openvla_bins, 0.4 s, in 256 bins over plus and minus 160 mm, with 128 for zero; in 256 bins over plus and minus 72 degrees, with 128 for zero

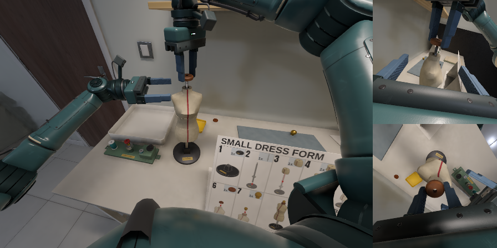R 2 -154 390, 3 75 66, -69 49 -53, 38. L -63 -118 414, 100 -5 7, 8 66 -75, 110. Base. Head -16 41. Camera 547, 0 -75 -66

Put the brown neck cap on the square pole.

127 134 133 128 128 129 1 128 128 128 128 128 128 255 128 128 128 128 128
